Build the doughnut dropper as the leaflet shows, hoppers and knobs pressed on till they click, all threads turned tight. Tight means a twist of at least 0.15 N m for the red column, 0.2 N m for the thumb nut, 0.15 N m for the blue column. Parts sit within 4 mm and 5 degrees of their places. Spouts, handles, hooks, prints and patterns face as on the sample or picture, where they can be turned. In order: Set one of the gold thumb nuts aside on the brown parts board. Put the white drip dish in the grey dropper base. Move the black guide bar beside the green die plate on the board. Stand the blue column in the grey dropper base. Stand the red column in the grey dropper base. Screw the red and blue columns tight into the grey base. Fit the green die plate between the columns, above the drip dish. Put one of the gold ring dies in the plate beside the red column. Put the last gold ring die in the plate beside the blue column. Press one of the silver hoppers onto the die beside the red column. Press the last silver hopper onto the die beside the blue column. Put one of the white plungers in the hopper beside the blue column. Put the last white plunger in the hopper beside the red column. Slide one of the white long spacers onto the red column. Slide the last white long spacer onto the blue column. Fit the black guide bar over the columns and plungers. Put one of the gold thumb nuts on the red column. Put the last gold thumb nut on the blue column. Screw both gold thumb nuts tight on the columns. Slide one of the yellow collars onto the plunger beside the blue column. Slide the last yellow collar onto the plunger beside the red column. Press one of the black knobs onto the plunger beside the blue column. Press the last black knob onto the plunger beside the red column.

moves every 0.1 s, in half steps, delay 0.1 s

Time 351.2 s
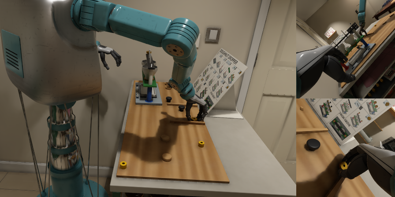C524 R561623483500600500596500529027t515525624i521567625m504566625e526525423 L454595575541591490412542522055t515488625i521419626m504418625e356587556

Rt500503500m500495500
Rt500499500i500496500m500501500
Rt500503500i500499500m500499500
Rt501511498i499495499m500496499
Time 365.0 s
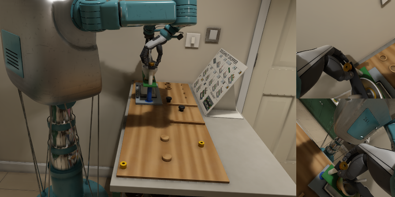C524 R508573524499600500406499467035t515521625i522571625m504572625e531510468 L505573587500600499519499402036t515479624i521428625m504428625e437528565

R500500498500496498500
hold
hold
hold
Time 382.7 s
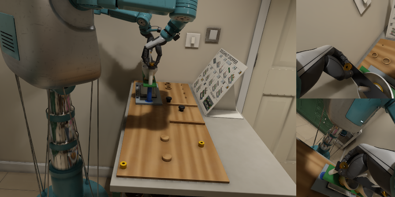C524 R508573524500600500401500516021t515526624i521561626m504562626e530503459 L505573587499600500469500405023t515475624i521437625m504437625e428513576

R502500500500610498500 L501500496500614500500t500490498
R504500501500602500500e495476431 L499500496500608500500t500488497i499509497
R504500501502584500500 L498500498498598500500t500486497i499510497m500505498
R504500499502572500500 L500500498498588500500t500487497
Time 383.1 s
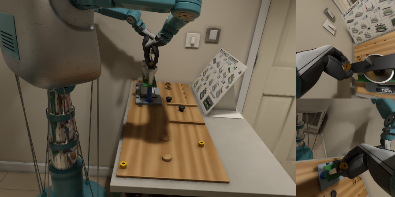C524 R508573525500600499439501580021t515526624i521562626m504562626e530500442 L505573587499600501410500457022t516474624i521436625m504437626e414512591

R502500498500566500500 L500500498498580500500
R502500498500562500500e495510475 L500500498498576500500
R502502498500564500500 L500500498498574500500
R502500498500570500500e496536483 L500500500500574502500
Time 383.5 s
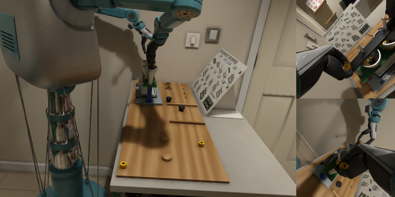C524 R508573525500600499482501598021t515526624i521562626m504562626e529498437 L505573587500600500401500515022t516473624i521436625m504437625e410513594

R502500498502558500500 L500500500500560500500
R504500499502530498500 L498500498500532500500
Lt500490497i500509497m500505498
Lt500492498i500507498m500504498
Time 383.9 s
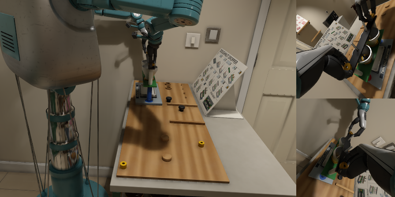C524 R508573525500600500514500599021t515526624i521561626m504562626e529504435 L505573586500600500412500547022t515474624i521436625m504437625e415516589

Lt500491498i500508498m500505498
Rt500508498i499493498m500497499 Lt500495499i500504499m500502499
Rt499500500i500499500m500499500 L500500500500498500500t500499500i499500500m501500500
R503500496498496500500t500499500i500501500m500501500 L500500500500494500500t500501500i500499500m500499500
R501500496498488500500t500499500i500502500m500502500 L500500500500488500500t500501500i500498500m500498500
R501502496500472500500t500498500i500502500m500502500 L500500500500470500500t500502500i500498500m500498500
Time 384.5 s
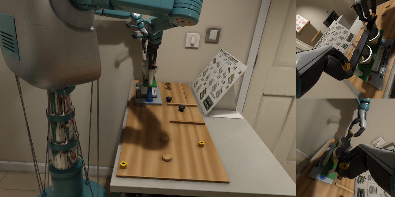C524 R508573525500600500512500599024t515524624i521563626m503563626e529503435 L505573586500600500411500546025t515475624i521435625m504436626e415516589

R501502496500450502500t500497500i500502500m500503500 L500500500500446500500t500503500i500497500m500497500
R500500498500436502500t500494500i500509499m500509499e504466515 L500500500500430500500t500504500i500494500m500493500
R500500500500432500500t500497500i500509498m501509499 L500500500500424500500t500502500e484492512
R502500500500432498500t500499500m501506499e505498523 L502500500500418500500e498510498
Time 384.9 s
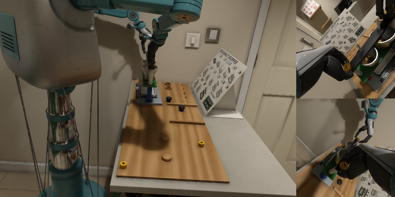C524 R508573524500600500480500598031t515522624i521567626m503567626e529499436 L505573586499600500401499512031t515478624i521432625m504432626e411514593

R500500498500428500500t500502500i500502500m501501500 L502500500500410500500
R498500498500420502500i500499501m500499500 L504498501500404500500
R498498500500408502500i500498501 L504498501500396498500
R498500500500398500500 L502500502502388500500
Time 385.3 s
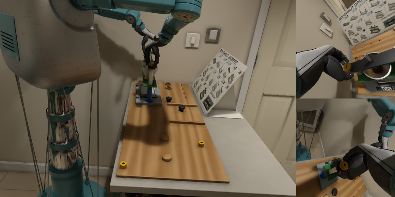C524 R508573524500600500433500574037t515521624i521574625m504572625e530501442 L505573586499600500413499450036t515479624i521428625m504428626e413516591

R500500500500392500500e500512589 L501500504502384500500
R500500498500398500500 L500500502502392500500
R500498500500420500500 L498500500502418500500
R500500500500440500500 L496502497500440502500
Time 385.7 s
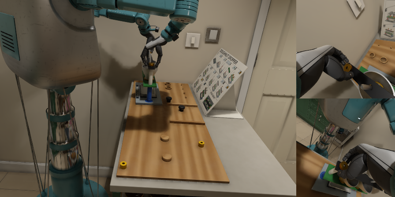C524 R508573524500600500400500508036t516522624i521573626m504572625e530504459 L506573587500600500476500403036t515479624i521428625m504428626e427517575

R500500498500448500500e492496545 L498502500500450500500
R502500498500454500500 L498500500500456500500
R502500500500472498500 L498500500500472500500
R500502500498490498500
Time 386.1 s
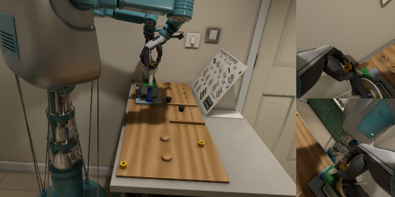C524 R508573524499600501406499467036t516522624i521572626m504572625e528504469 L505573587500600500516500401036t515479624i521428625m504428626e436515559

hold
hold
hold
hold
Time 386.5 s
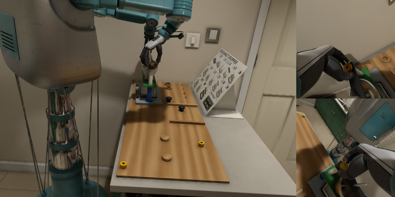C524 R508573524500600500407500463036t516522624i521572626m504572625e528504470 L505573587500600500521500402036t515479624i521428625m504428626e438514556

Rt500503500i500496500m500498500 Lt500497500i500503500m500503500
Rt500505500i500494500m500495500 Lt500495500i500505500m500506500
Ri500494500 Li500505500
Rt500504500i500494500m500495500 Lt500496500i500505500m500506500
Rt499504500i500494500m500495500 Lt500501500i500505500m500506500
